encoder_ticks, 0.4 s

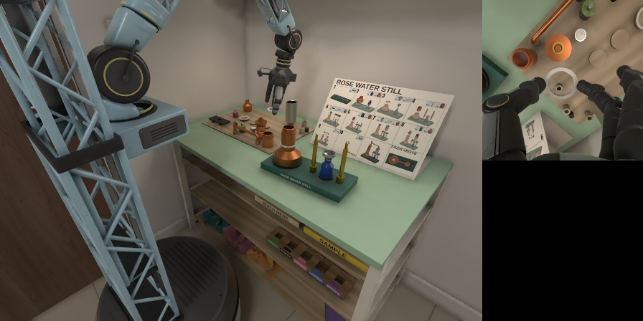R joints 10 38 1 106 10 43 -56, 676 -60 907, -10 14 -99, 77 64 2, 51, tips 0 -41 176, 30 95 176, 0 34 178, -30 99 175. Torso joints 520. Base. Camera -205 -707 1285, 60 61 -52, 68 -73 -5
2157,2482,2060,3250,2158,2542,1408,51,0,-41,176,30,95,176,0,34,178,-30,99,175,520,0,0,2048

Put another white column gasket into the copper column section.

2220,2410,2035,3319,2150,2565,1333,37,0,-35,175,30,95,176,0,26,176,-30,100,175,520,0,0,2048
